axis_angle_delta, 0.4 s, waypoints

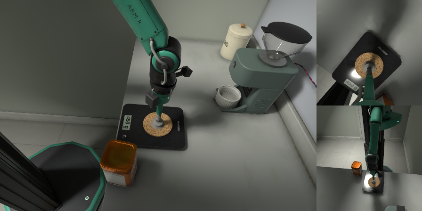R 391 -394 23, 0 0 -100, 0 -100 0, 0. Camera 112 -636 548, 48 43 -76, 73 -68 7

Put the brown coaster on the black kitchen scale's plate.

position: 0.2 -0.2 -0.4; rotation: 0.73 0.68 -0.02 0.1; gripper: 4.0
